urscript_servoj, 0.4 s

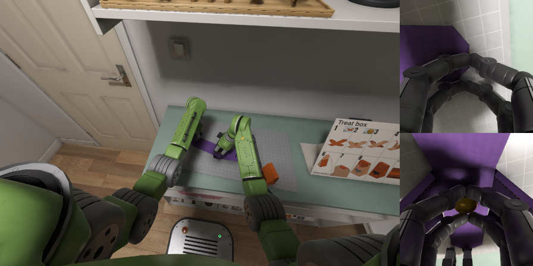R joints -14 -10 60 56 153 119 -6, 516 -35 832, 8 25 -97, -95 32 0, 0, tips 19 -7 146, 18 6 146, -18 8 145, -18 -5 145. L joints -11 17 33 52 40 -127 -54, 589 120 819, 3 8 -100, 32 94 9, 0, tips 19 8 144, 18 -3 142, -18 -6 143, -18 4 142. Torso joints 694. Base. Camera 106 11 1531, 58 9 -81, 15 -99 0
servoj([-0.2374, -0.1821, 1.0432, 0.9687, 2.6650, 2.0712, -0.1007]) # right
rq_move(255) # right
set_thumb([0.019, -0.007, 0.146]) # right
set_index([0.018, 0.006, 0.146]) # right
set_middle([-0.018, 0.008, 0.145]) # right
set_ring([-0.018, -0.005, 0.145]) # right
servoj([-0.1942, 0.3045, 0.5771, 0.9036, 0.6940, -2.2114, -0.9345]) # left
rq_move(255) # left
set_thumb([0.019, 0.008, 0.144]) # left
set_index([0.018, -0.003, 0.142]) # left
set_middle([-0.018, -0.006, 0.143]) # left
set_ring([-0.018, 0.004, 0.142]) # left
set_torso([0.694])
set_base([0.000, 0.000, 0.0000])

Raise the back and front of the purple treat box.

servoj([-0.2382, -0.1811, 1.0411, 0.9659, 2.6638, 2.0712, -0.1000]) # right
set_thumb([0.019, -0.005, 0.145]) # right
set_index([0.018, 0.003, 0.144]) # right
set_middle([-0.018, 0.006, 0.145]) # right
set_ring([-0.018, -0.002, 0.145]) # right
servoj([-0.2026, 0.3075, 0.5779, 0.9035, 0.6769, -2.2158, -0.9280]) # left
set_thumb([0.019, 0.004, 0.141]) # left
set_index([0.018, 0.002, 0.140]) # left
set_middle([-0.018, 0.000, 0.140]) # left
set_ring([-0.018, -0.002, 0.139]) # left
set_base([0.000, 0.000, -0.0002])
